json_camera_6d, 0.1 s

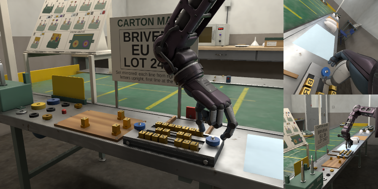R 154 77 486, 5 96 27, 74 15 -65, 38, tips 13 14 104, 20 65 105, 5 65 105, -8 34 55, -18 33 50. Base. Camera 242, -1 -97 -24
{"arm": {"position": [0.154, 0.077, 0.486], "rotation": [0.667, -0.238, 0.706, 0.743, 0.146, -0.653], "gripper": 0.038, "thumb": [0.013, 0.014, 0.104], "index": [0.020, 0.065, 0.105], "middle": [0.005, 0.065, 0.105], "ring": [-0.008, 0.034, 0.055], "little": [-0.018, 0.033, 0.050]}, "base": [0.000, 0.000, 0.000]}

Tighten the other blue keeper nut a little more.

{"arm": {"position": [0.155, 0.092, 0.491], "rotation": [0.662, -0.197, 0.723, 0.749, 0.152, -0.645], "gripper": 0.039, "thumb": [0.013, 0.013, 0.104], "index": [0.020, 0.065, 0.105], "middle": [0.006, 0.066, 0.105], "ring": [-0.008, 0.034, 0.055], "little": [-0.018, 0.033, 0.049]}, "base": [0.000, 0.000, 0.000]}
